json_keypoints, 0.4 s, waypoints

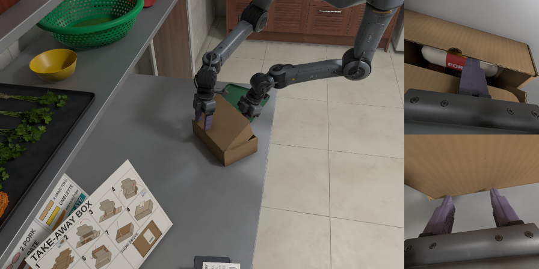R 538 -64 116, 15 4 -99, -14 99 2, 60. L 387 -3 90, 36 -7 -93, -14 98 -12, 0. Base. Camera 995 1079 1155, -27 -69 -67, -91 41 -5
{"right": {"points": [520.3, -68.7, 234.1, 544.0, -103.5, 114.9, 532.9, -24.5, 116.3]}, "left": {"points": [343.8, 4.7, 201.8, 385.4, 6.6, 88.8, 388.2, -13.1, 91.3]}, "base": [0.0, 0.0, 0.000]}

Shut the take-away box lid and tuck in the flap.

{"right": {"points": [491.8, -110.0, 281.5, 507.1, -105.0, 162.2, 504.2, -85.3, 164.3]}, "left": {"points": [344.7, 4.4, 201.8, 386.2, 6.4, 88.8, 389.1, -13.6, 91.3]}}
